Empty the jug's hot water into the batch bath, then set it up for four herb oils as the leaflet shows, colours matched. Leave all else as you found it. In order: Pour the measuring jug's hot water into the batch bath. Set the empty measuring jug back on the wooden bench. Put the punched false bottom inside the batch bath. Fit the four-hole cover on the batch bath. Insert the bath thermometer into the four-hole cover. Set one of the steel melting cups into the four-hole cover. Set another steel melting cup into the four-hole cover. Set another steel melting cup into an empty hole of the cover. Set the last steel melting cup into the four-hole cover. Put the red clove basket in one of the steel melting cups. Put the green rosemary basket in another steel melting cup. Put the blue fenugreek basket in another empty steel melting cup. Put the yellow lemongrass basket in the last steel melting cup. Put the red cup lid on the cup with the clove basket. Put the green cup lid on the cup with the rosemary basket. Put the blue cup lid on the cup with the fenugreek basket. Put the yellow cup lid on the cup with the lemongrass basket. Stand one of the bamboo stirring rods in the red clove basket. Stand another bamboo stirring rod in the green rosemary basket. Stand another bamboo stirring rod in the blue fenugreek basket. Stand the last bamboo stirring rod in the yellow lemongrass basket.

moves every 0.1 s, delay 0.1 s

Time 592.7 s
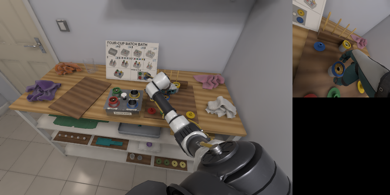C544 R536654411500600500561500579062t515509625i524587626m506585625r490540565l479539559e545617314 E463545

Rt500497500i500499500m500501500r500500501l500500501
R500498498t500504500i500496500m500495500
Rt500504501i500496500
Rt500504500i500495500m500495500
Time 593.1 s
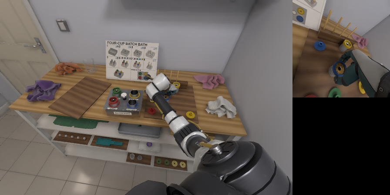C544 R536655411500600500561500579057t515511624i524584626m506583625r490540566l479539559e545617313 E463545

Rt500504500i500495500m500495500
Rt500499500i500495500m500501500
Rt500500499i500499500m500499500
Rt500508499i500498499m500497499r500500499l500500499
